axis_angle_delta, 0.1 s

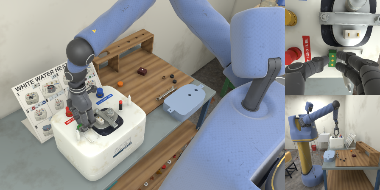R 576 185 233, -4 4 -100, -100 -3 4, 14, tips 0 -19 176, 15 18 178, -15 18 177. Base. Camera -84 528 1113, 50 -52 -70, -67 -74 7

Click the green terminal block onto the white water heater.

position: 0.2 0.1 -0.1; rotation: -0.96 0.19 -0.22 0.1; gripper: 0.0; thumb: 0.0 1.4 -0.5; index: 0.0 -1.1 -0.4; middle: 0.0 -1.0 -0.4
base: 0.0 0.0 0.0
